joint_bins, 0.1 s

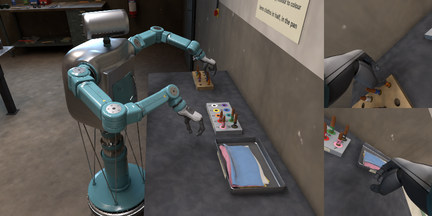R joints 85 33 -85 103 41 -77 73, 570 -115 122, 7 0 -100, 100 0 7, 20, tips 15 29 124, 21 64 125, 4 64 125. L joints 42 90 -46 102 56 -48 51, 479 551 117, 7 4 -100, -91 -41 -8, 16, tips 15 -25 124, 15 -69 125, 7 -43 74. Torso joints 313. Base. Camera 825 -1049 846, -35 78 -52, 92 39 -3

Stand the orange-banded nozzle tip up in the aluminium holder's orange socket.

128 128 128 128 128 128 128 54 128 128 128 128 128 128 128 128 128 125 129 125 124 128 135 127 43 128 128 128 128 128 128 128 128 128 128 128 128 128
